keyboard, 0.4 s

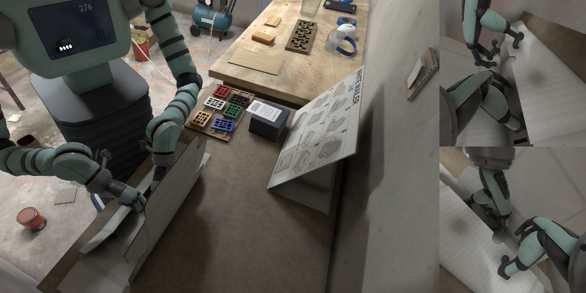R -183 622 315, 22 97 -9, 90 -24 -37, 33, tips 13 8 92, 12 71 93, 5 36 62. L -123 657 369, 17 98 -6, 16 3 99, 39, tips 11 -4 96, 12 -76 99, 5 -37 63. Base. Camera 665, 4 75 66, 100 -6 0

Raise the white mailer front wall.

R> a11 r11 w5 q2 x8 thumb -1 0 1 L> d1 x15
